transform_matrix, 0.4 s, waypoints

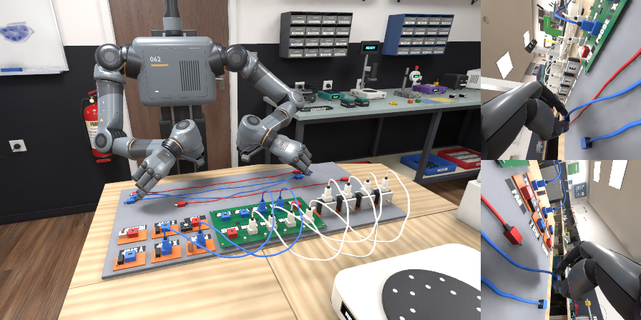R 502 -116 59, 10 -70 -71, 95 -15 28, 1, tips 14 34 123, 24 57 124, 6 45 63, -14 43 56. L 460 383 60, -4 70 -71, -90 -34 -28, 1, tips 15 -33 123, 24 -57 125, 6 -45 63, -14 -43 56. Base. Camera 1190 36 444, -90 17 -41, 19 98 -1
right matrix: 0.299 0.949 0.097 0.502 0.700 -0.150 -0.698 -0.116 -0.648 0.276 -0.710 0.059; gripper: 0.001; thumb: 0.014 0.034 0.123; index: 0.024 0.057 0.124; middle: 0.006 0.045 0.063; ring: -0.014 0.043 0.056
left matrix: 0.434 -0.900 -0.042 0.460 -0.626 -0.335 0.704 0.383 -0.648 -0.279 -0.709 0.060; gripper: 0.001; thumb: 0.015 -0.033 0.123; index: 0.024 -0.057 0.125; middle: 0.006 -0.045 0.063; ring: -0.014 -0.043 0.056
base: 0.000 0.000 0.000

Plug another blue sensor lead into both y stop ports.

right matrix: 0.299 0.949 0.097 0.502 0.701 -0.150 -0.698 -0.116 -0.648 0.277 -0.710 0.059; gripper: 0.000; thumb: 0.017 0.045 0.120; index: 0.023 0.047 0.120; ring: -0.013 0.042 0.057
left matrix: 0.435 -0.900 -0.040 0.461 -0.624 -0.333 0.707 0.382 -0.649 -0.282 -0.706 0.061; gripper: 0.000; thumb: 0.018 -0.044 0.119; index: 0.023 -0.045 0.120; middle: 0.006 -0.044 0.064; ring: -0.013 -0.043 0.056
